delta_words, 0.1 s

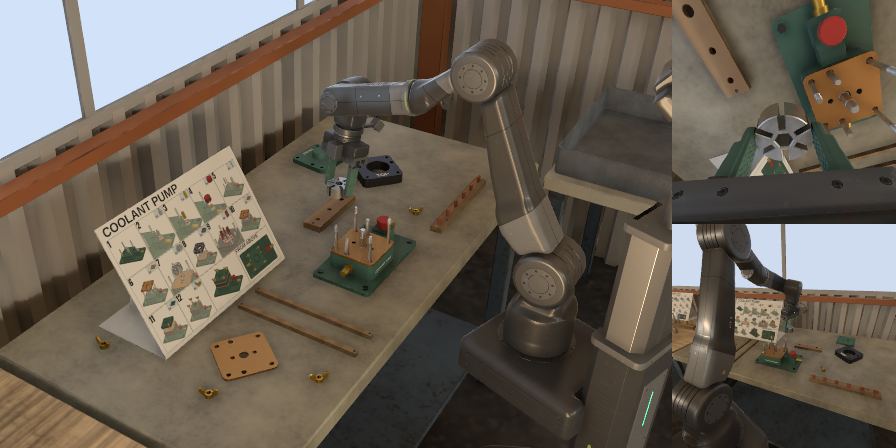R 22 999 1676, -14 98 -11, 66 1 -75, 57. Base. Camera 1169, 1 55 83, 100 -1 0

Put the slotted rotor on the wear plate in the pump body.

R right 29 down 4 near 45 ccw 9 tipright 1 close 10 B500500500
